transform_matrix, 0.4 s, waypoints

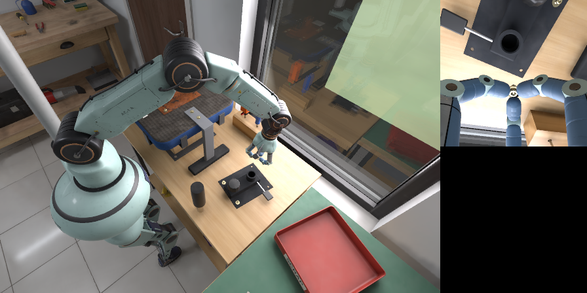R 492 -280 136, -8 8 -99, 23 97 6, 11, tips 0 -14 132, 12 6 132, -12 7 132. Base. Camera 12 -586 916, 40 46 -79, 75 -66 0
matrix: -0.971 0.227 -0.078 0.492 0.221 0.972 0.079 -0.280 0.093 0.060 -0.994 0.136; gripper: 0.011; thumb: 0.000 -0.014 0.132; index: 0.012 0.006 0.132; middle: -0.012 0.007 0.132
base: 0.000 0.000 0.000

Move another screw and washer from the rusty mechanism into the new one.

matrix: -0.945 0.318 -0.081 0.497 0.310 0.946 0.095 -0.363 0.107 0.064 -0.992 0.064; gripper: 0.000; thumb: 0.000 -0.010 0.130; index: 0.007 0.004 0.129; middle: -0.007 0.004 0.129
